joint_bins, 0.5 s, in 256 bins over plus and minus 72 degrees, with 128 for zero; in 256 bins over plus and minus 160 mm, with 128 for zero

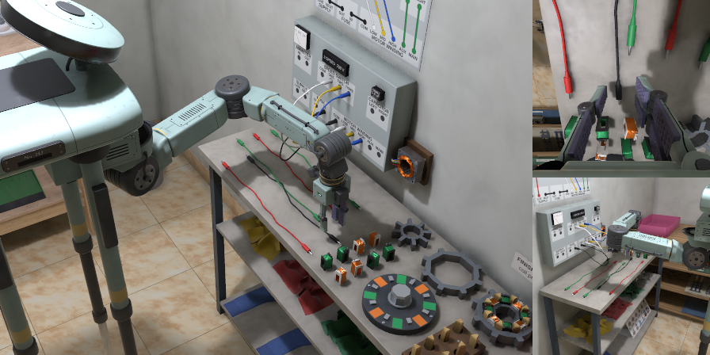R joints -19 98 85 103 -94 -93 0, 660 -271 58, 8 1 -100, 99 8 8, 39. Torso joints 610. Base. Camera -186 -1264 1223, 42 66 -62, 85 -53 1

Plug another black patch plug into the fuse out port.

128 127 129 128 129 129 128 84 128 128 128 128
